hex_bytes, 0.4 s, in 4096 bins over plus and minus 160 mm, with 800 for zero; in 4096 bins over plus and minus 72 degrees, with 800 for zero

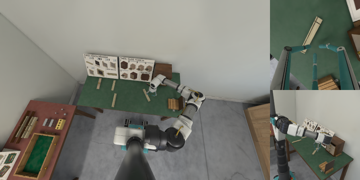R 187 1121 433, 0 100 0, 93 0 36, 33, tips 0 -23 200, 20 12 199, -20 12 199. Base. Camera 1179, 0 92 40, 100 0 0

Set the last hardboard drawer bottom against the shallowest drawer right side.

594AE25D17FC8008ACE0F8008547EE79F7C97E885F7C57E9800800800
